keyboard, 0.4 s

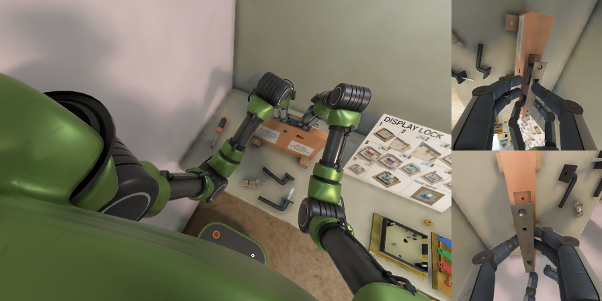R 307 594 457, -29 95 11, -45 -3 -89, 7, tips 0 -13 145, 12 12 146, -12 11 146. L 227 565 473, 31 95 8, 39 -21 90, 13, tips 0 16 145, 12 -15 147, -12 -15 147. Base. Camera 825, 0 88 48, 100 0 0

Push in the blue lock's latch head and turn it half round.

R> r4 w1 x7 L> a2 f18 w1 k4 e1 l2
